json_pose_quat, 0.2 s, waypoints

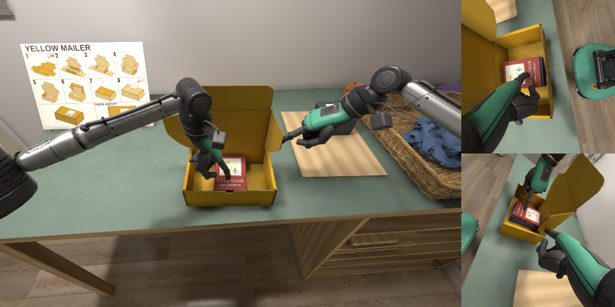R 508 -218 948, -2 -7 -100, 33 94 -8, 0, tips 30 83 85, 26 138 103, 5 40 64, -10 38 59, -15 30 75. L 435 91 914, -31 52 -80, -40 69 60, 0, tips 30 -83 86, 27 -144 96, 5 -40 64, -10 -38 58, -13 -30 80. Base. Head 0 41. Camera 118 0 1339, 69 0 -72, 0 -100 0
{"right": {"position": [0.508, -0.218, 0.948], "rotation": [0.003, -0.166, -0.985, 0.038], "gripper": 0.000, "thumb": [0.030, 0.083, 0.085], "index": [0.026, 0.138, 0.103], "middle": [0.005, 0.040, 0.064], "ring": [-0.010, 0.038, 0.059], "little": [-0.015, 0.030, 0.075]}, "left": {"position": [0.435, 0.091, 0.914], "rotation": [0.085, 0.247, -0.915, -0.306], "gripper": 0.000, "thumb": [0.030, -0.083, 0.086], "index": [0.027, -0.144, 0.096], "middle": [0.005, -0.040, 0.064], "ring": [-0.010, -0.038, 0.058], "little": [-0.013, -0.030, 0.080]}, "base": [0.000, 0.000, 0.000], "head": [0.000, 0.721]}

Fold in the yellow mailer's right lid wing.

{"right": {"position": [0.500, -0.191, 0.948], "rotation": [0.009, -0.205, -0.978, 0.039], "thumb": [0.030, 0.083, 0.084], "index": [0.031, 0.140, 0.101], "ring": [-0.010, 0.037, 0.059], "little": [-0.011, 0.030, 0.072]}, "left": {"position": [0.435, 0.093, 0.907], "rotation": [0.091, 0.248, -0.907, -0.329], "index": [0.026, -0.145, 0.095], "ring": [-0.010, -0.038, 0.059], "little": [-0.011, -0.030, 0.078]}}
